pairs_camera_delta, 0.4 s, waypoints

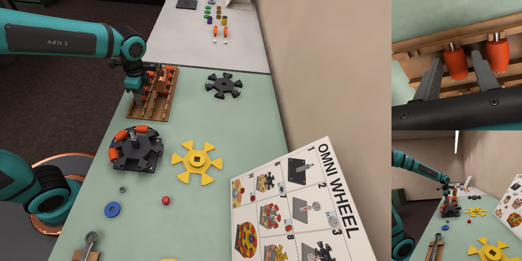R -216 -128 777, -5 60 80, 9 -79 60, 42. Camera 581, 5 -60 -80

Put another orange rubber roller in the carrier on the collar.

position x=+1 y=-2 z=-2 grip=-42
